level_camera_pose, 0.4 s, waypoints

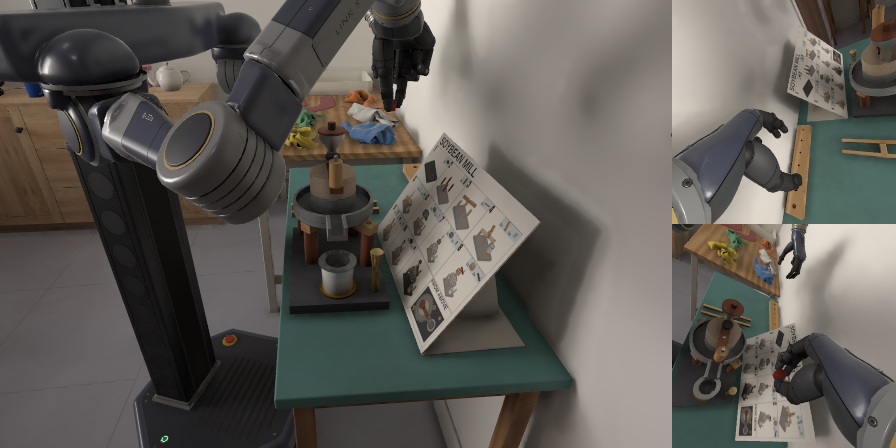R 84 150 628, 2 100 2, 36 -2 93, 9, tips 15 35 124, 24 60 125, 6 59 125, -10 43 56, -22 42 51. L 136 204 1121, 0 100 0, -62 0 78, 68, tips 15 -5 124, 24 -88 125, 6 -88 125, -10 -40 66, -22 -39 59. Base. Camera 1301, 0 51 86, 100 1 0
R521537407502600502536498593009t500500500i500500500m500500500r500500500l500500500 L534551530500600500438500578068t500500500i500500500m500500500r500500500l500500500 B500500500

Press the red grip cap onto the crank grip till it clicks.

R503549422500600503499497600000t502513496i498492498m501494497l501499501
